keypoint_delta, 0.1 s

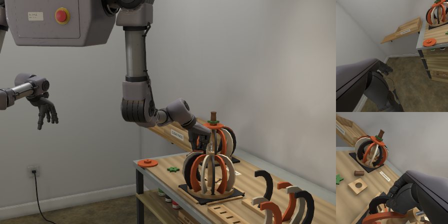R 123 524 1670, 4 100 6, 80 -6 60, 4, tips 15 37 124, 21 56 126, 5 56 125, -12 43 56, -28 40 51. L -526 438 1773, 0 100 0, -29 0 -96, 96, tips 15 12 123, 26 -105 124, 5 -106 125, -16 -106 122, -40 -102 103. Base. Camera 697, 0 21 98, 100 0 0

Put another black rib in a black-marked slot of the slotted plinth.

R501500501496500497503500503t500500500i500500500m500500500r500499500l500500500 L500500500 B500500500
